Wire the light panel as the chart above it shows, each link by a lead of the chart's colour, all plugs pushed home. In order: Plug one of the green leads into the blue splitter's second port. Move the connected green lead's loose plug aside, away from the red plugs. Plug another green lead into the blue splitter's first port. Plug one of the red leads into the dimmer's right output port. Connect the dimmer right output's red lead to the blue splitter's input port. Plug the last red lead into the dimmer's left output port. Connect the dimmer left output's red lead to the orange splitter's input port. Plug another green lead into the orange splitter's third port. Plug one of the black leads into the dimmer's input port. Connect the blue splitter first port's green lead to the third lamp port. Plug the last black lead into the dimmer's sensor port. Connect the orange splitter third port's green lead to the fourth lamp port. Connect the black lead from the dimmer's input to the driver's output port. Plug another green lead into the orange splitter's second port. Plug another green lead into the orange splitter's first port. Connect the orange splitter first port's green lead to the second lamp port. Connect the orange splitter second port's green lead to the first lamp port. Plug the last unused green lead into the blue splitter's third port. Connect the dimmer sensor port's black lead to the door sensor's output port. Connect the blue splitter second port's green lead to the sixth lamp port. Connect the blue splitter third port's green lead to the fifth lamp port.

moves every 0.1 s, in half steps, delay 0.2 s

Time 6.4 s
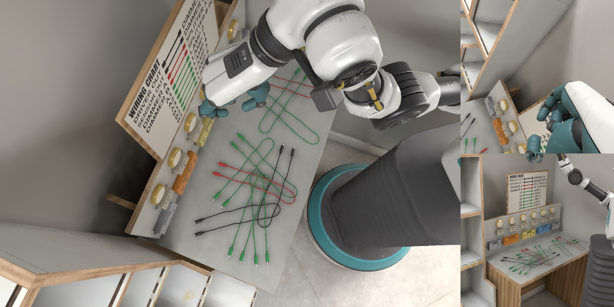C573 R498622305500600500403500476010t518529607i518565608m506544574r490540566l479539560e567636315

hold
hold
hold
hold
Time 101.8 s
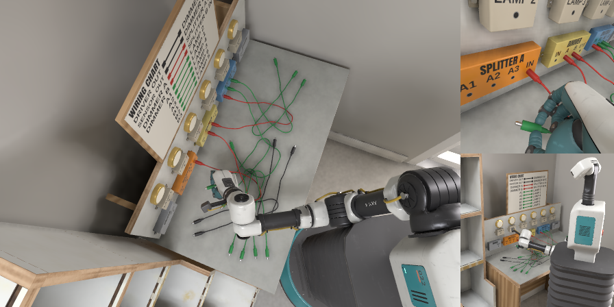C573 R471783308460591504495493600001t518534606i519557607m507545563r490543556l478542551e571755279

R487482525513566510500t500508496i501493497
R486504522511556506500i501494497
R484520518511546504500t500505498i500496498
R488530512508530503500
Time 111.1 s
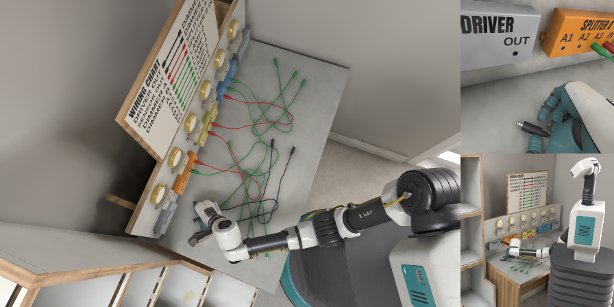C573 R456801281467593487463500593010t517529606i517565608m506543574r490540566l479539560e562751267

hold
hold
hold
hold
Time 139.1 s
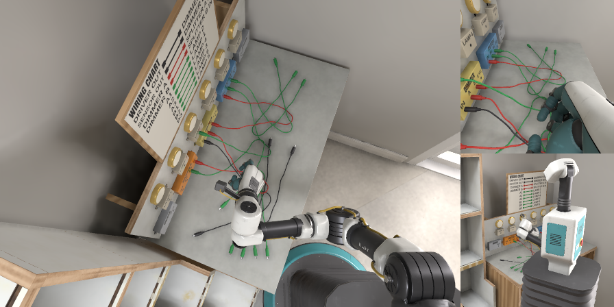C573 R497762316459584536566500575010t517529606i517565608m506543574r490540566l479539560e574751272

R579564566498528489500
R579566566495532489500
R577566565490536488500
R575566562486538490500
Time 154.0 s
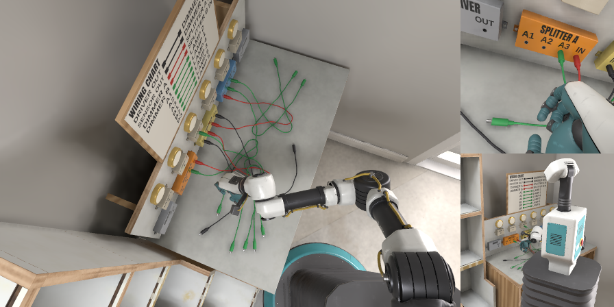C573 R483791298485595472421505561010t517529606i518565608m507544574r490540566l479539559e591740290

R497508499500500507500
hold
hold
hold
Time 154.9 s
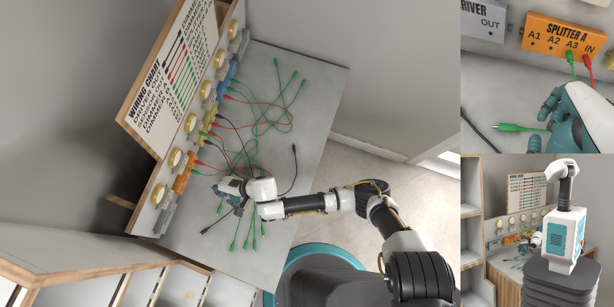C573 R479795294478593471420500560010t517529606i518565608m507544574r490540566l479539559e589746282

R490522485
R501520497
R502514499
R500510500
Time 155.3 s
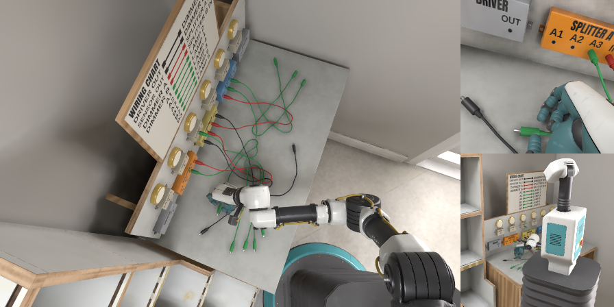C573 R475800290479593470418500558010t517529606i518565608m507544574r490540566l479539559e585750276

R499504498
hold
hold
Rt500505500i500495500
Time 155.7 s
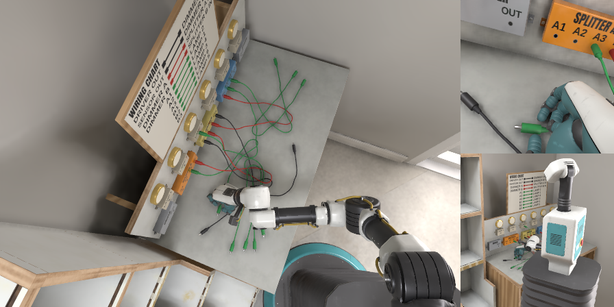C573 R475802290479593470418500558010t517529606i518565608m507544574r490540566l479539559e585750275

hold
hold
Ri500495500
hold
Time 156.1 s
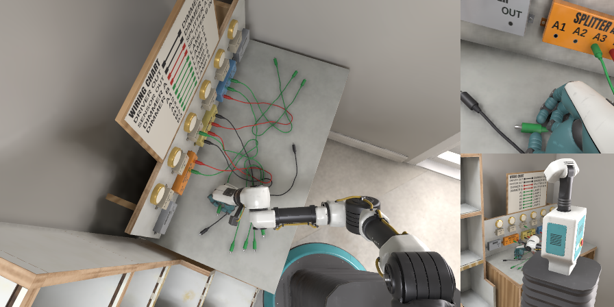C573 R475802290479593470418500558004t517533606i518560608m507544574r490540566l479539559e585750275

Rt500498500i500499500
Rt501503499i501496498m500500499r500500499
Rt501507497i501493496m500500497r500500497l500500497
Rt501509496i502491495
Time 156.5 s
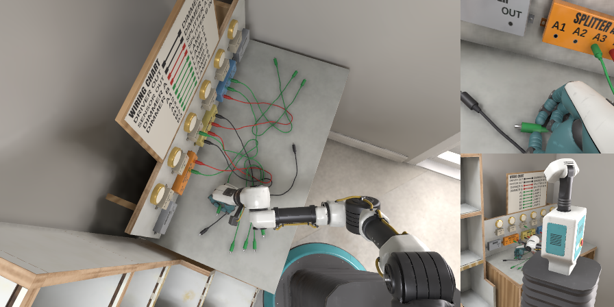C573 R475802290479593470418500558003t518533606i518558608m507544574r490540566l479539559e585750275

Rt501509496m500500497r500500497l501500497
Rt500507497i501493498m500500497r500500497l501501498
Rt500504498i500496499m500500497l501501498
Rm500500497r500500497l500500498
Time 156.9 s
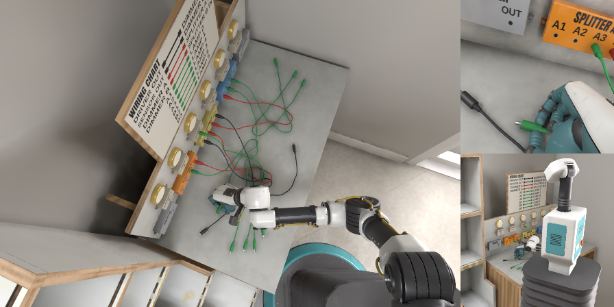C573 R476802290479593470418500558001t518535606i519556607m507544570r490540562l479539556e585750275

Rt500506498i501495498m500500497l500500498
Rt500505498m500500497r500501497l500500498
Rt500507497i501494497m500500497l500501498
R499494498t500508496i501492496m500500497r500501498
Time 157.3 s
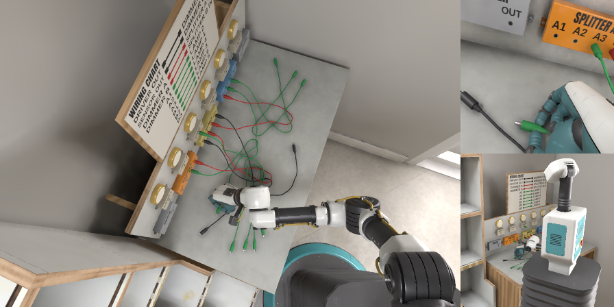C573 R475802290479593471418500558001t518534606i519557607m507544566r490540559l479540553e585750275

R499488498t501510496i502491496m500501498r500501498l500501499
R499476498t500509496i501492496m500501498l500501499
R502466499t500505498i501495498l500501499
R509450506501504497500r499501499
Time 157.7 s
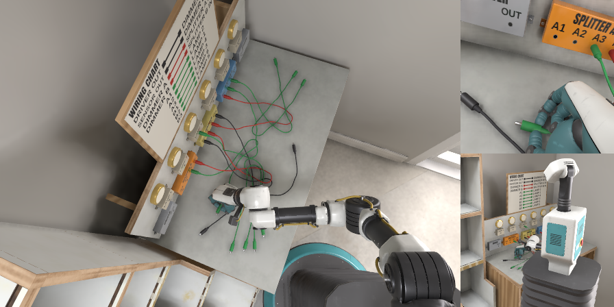C573 R475800290479593471419500558001t518534606i519556607m507545563r490542557l478541552e585750276

R517436515503510493500
R525412529507520489500r499501499
R531398537509530485500t500507497i501494497
R536396553512542481500t500508496i501493496r500501500
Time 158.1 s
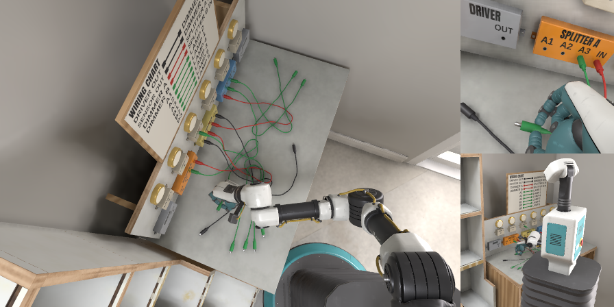C573 R479787294481595475424502565001t518534607i519556608m507545563r490542556l478542551e588745283

R539404565513552480500t501509496
R539422577515558479500t501510495i502491495
R538438578514560481500t501511494
R537452581512562485500t501511494i502490494
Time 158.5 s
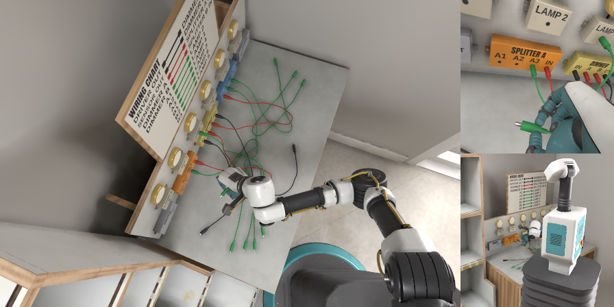C573 R485772305486598486445504583001t518534607i519556608m507545563r490543556l478542551e587736295

R537458581511564488500
R536462584511564491500
R536462586510566494500
R536464591510566496500
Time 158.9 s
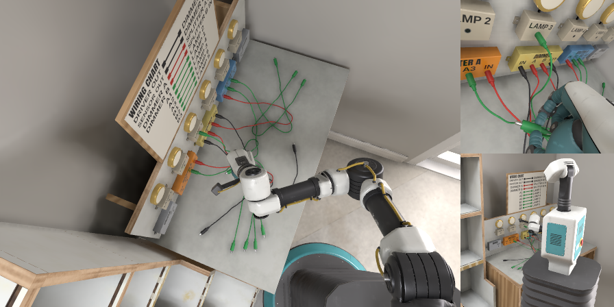C573 R493764323490600499487500599001t518535606i519556607m507545563r490543556l478542551e582731299

R534466595510564501500
R526472597507562507500t501509495i502491495
R519478597504556514500t501508496i502492496
R509484582503536512500t501507497i501493497
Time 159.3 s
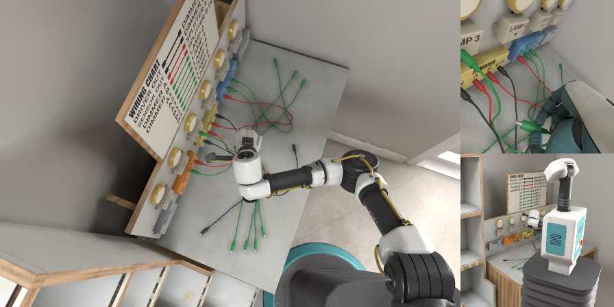C573 R498759339490599507523496597001t518535606i519556607m507545563r490543556l478542551e577725304

R504488562t500506497i500494497
R500492533501504502500i500495497
R499494513t500505498
hold
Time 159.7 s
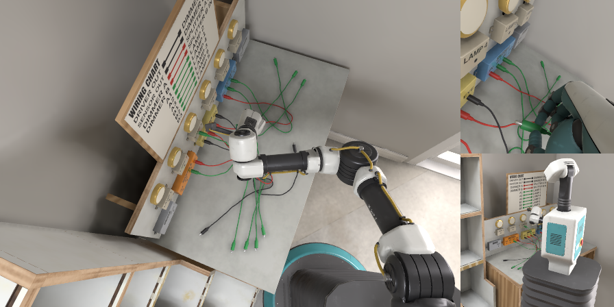C573 R499757352486599510539497592001t518534606i519556608m507545563r490543556l478542551e575720307

hold
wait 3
R503498498
hold
hold
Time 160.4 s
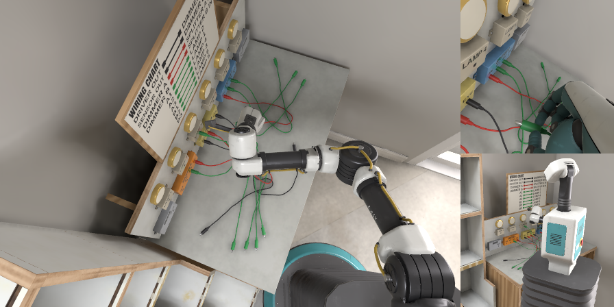C573 R499757352486599510539497592001t518534607i519556608m507545563r490543556l478542551e575720307

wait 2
R500496500
R495498510499502506500
R489500524495504515500
R478502544493506526500
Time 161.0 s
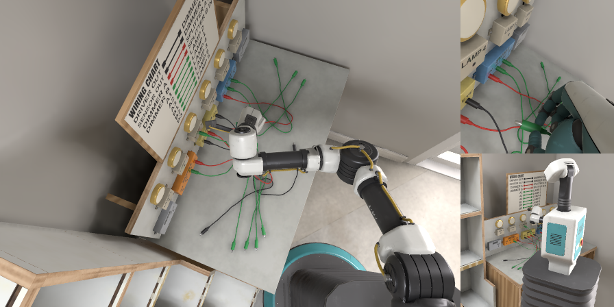C573 R499757352486599510539497592001t518534607i519556608m507545563r490543556l478542551e575720307

R472504560493508533500t500506497
R467504564493506538500t500507496i501494497
R466502555494506535500t500508496i501493496
R471498540497502528500t501509495i502492495
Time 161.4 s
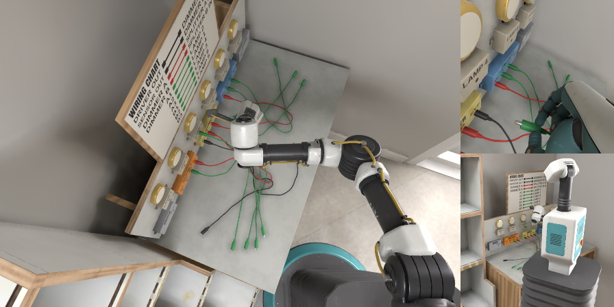C573 R494759361471595506542507590001t518534607i519556608m507545563r490543556l478542551e576715310

R476498525498500520500t501510495i502491495
R486496511500498512500t501511494i502490494
Rt500509495i501491495
Rt500506497i501494497
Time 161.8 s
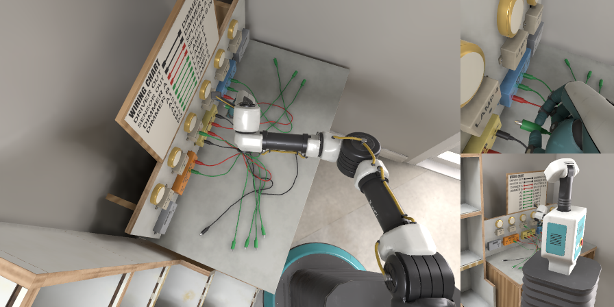C573 R488759368455589504541517589001t518535606i519556607m507545563r490543556l478542551e575715310

Rt500505498i501495498
hold
R496496500500502500500
R486496504
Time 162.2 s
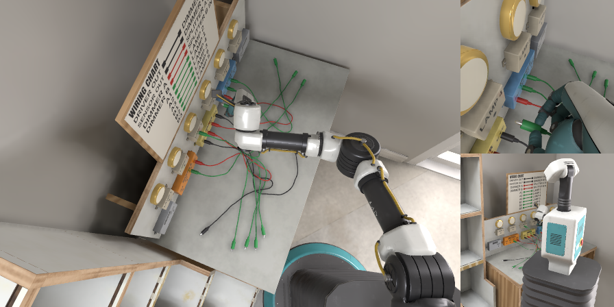C573 R488759369454589504541517590001t518534606i519556608m507545563r490543556l478542551e575714310

R477498505500504500500
R473498505
R474498504
R482498505500502500500
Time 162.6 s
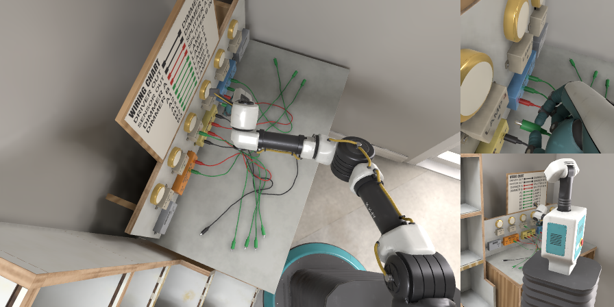C573 R485759370454589504542518589001t518534606i519556608m507545563r490543556l478542551e568719306

R488498503
R489496502
R491492501
R494484502
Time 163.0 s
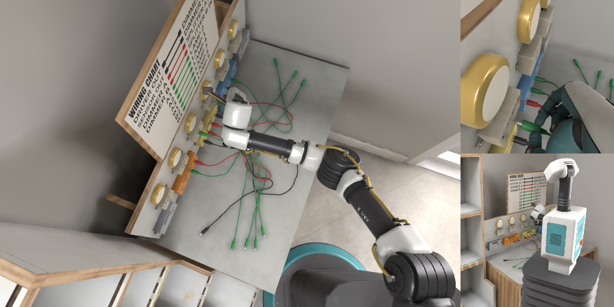C573 R481759371454589504543518588001t518534606i519556608m507545563r490543556l478542551e562721303

R497480499
Rt500506497i501494496
R499492498t501507497i501493496
Rt501508496i502492495
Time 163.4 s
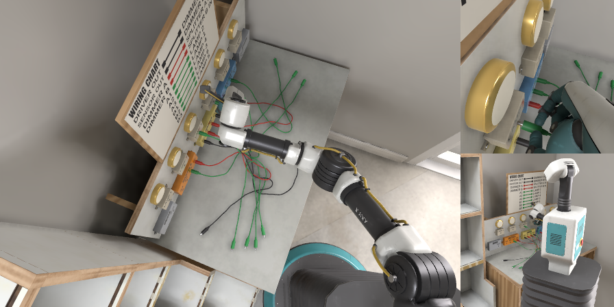C573 R480758371454589505543518588001t517534606i519556608m507545563r490543556l478542551e560721303

Rt501509496i502491495
R499494498t502513493i503488492m500500501
R494494499t503519489i503482487
R493494500t504521487i505480485
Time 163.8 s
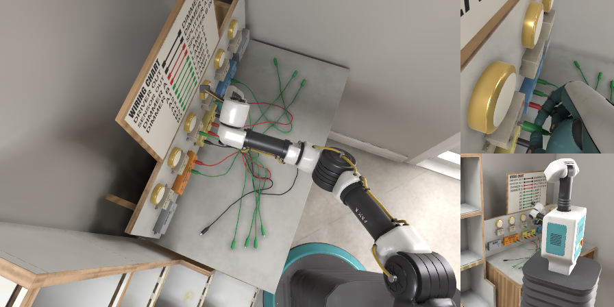C573 R480757372454589505543518588001t517535606i519556608m507545563r490543556l478542551e560721303

R489494502t504522487
R486494504m500500499
R483496504
R483496504i505479484
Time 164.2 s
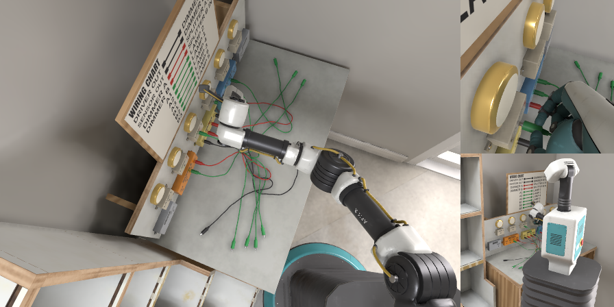C573 R479757372455589505543518588000t517535606i518556608m507545563r490543556l478542551e558721302

R485496502
R486494504
R489496502
hold
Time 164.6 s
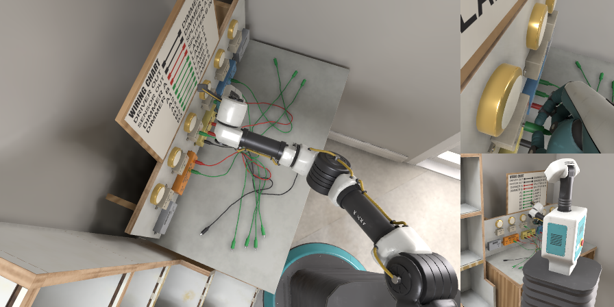C573 R478757372454589505543518588000t515536606i518556608m507545562r490543556l478542551e555721301

hold
R496494498500500500500t503511495i502488493
R498494497t500501500i500499500
Rt499498500i498502500
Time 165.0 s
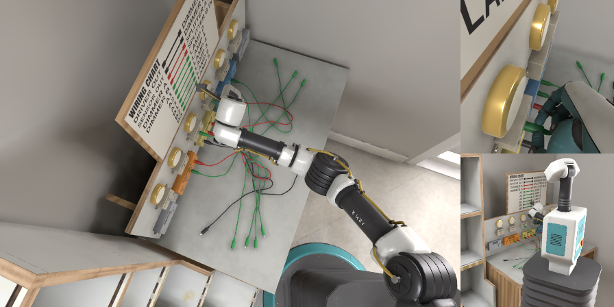C573 R478757372455589505544518588000t515536606i520557609m507545562r490543556l478542551e555721301

Rt500496500i495504499
Rt500494501i498505499
Rt500497500
Rt501500500i499504500m500500501r500499501l500500501
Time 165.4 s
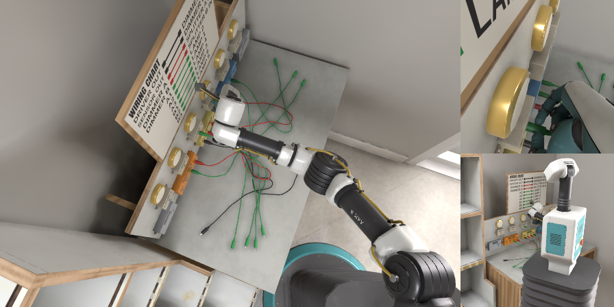C573 R477757373455589505543518588006t514532606i519560608m507545562r490543556l478542551e555721301

Rt502499500i499504500m500499506r500498503l501498503
R506490498m500500507r500499503l501497504
R508482497t502498500i500501499m500500506r500499506l500499503
R512472497m499500506r500499505l501498503
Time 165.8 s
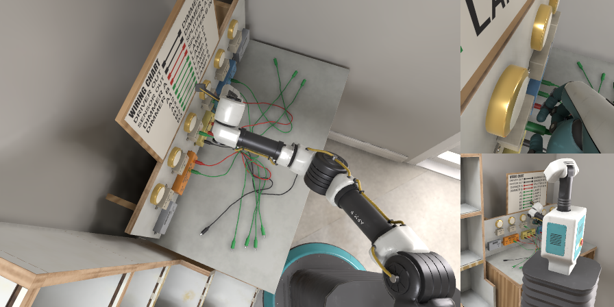C573 R477757372455589505543518588009t516530607i517565608m507544567r490541559l479540554e555721301

R520466494501498497500r500500504l500500504
R534464483501498490500m500499504r500500502l501500504
R550472466502494480500m500500502r500500502
R562482442503488467500
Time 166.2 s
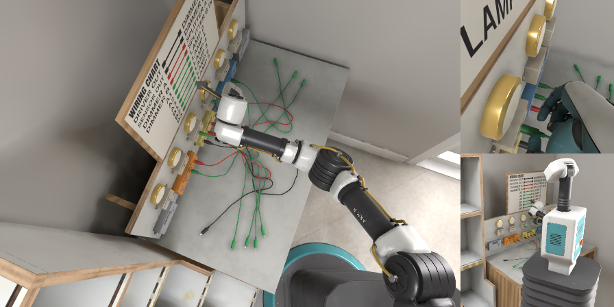C573 R481752372456590505543516589010t517529606i518565608m506544573r490541564l478539558e560719304

R568492421504480457500
R567502403507472451500r500499501
R563510394508466450500
R558520390509460451500r500500501
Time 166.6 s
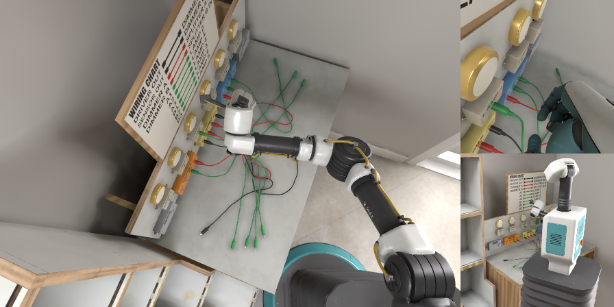C573 R493751359478598504536504593010t517529606i518565608m506544574r490540565l479539559e572716309

R551526387509456454500
R548534385508454460500
R545538384505452466500
R542542383503450472500
